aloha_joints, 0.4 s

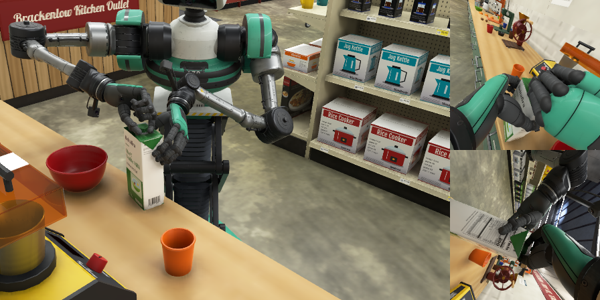R joints 112 70 -105 114 -37 19 52, 559 -123 203, 89 31 -34, -33 95 2, 3, tips 15 34 125, 15 61 126, 7 44 74, -10 40 66, -21 39 60. L joints 52 9 -55 111 -4 -80 119, 544 -114 151, 49 -72 -50, -83 -56 0, 82, tips 15 5 125, 22 -92 125, 4 -92 125, -13 -93 121, -28 -87 109. Torso joints 251. Camera 1513 -24 670, -88 9 -48, 7 100 5
[0.904, 0.164, -0.962, 1.930, -0.063, -1.393, 2.078, 0.86, 0.015, 0.005, 0.125, 0.022, -0.092, 0.125, 0.004, -0.092, 0.125, -0.013, -0.093, 0.121, -0.028, -0.087, 0.109, 1.957, 1.222, -1.839, 1.995, -0.642, 0.328, 0.913, 0.03, 0.015, 0.034, 0.125, 0.015, 0.061, 0.126, 0.007, 0.044, 0.074, -0.010, 0.040, 0.066, -0.021, 0.039, 0.060, 0.251]

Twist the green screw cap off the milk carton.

[0.905, 0.164, -0.961, 1.922, -0.060, -1.392, 2.076, 0.70, 0.014, -0.044, 0.123, 0.020, -0.065, 0.123, 0.004, -0.075, 0.123, -0.012, -0.086, 0.122, -0.027, -0.087, 0.109, 1.955, 1.221, -1.837, 1.993, -0.640, 0.329, 0.911, 0.00, 0.021, 0.076, 0.101, 0.025, 0.018, 0.100, 0.007, 0.044, 0.069, -0.010, 0.040, 0.062, -0.020, 0.039, 0.055, 0.251]
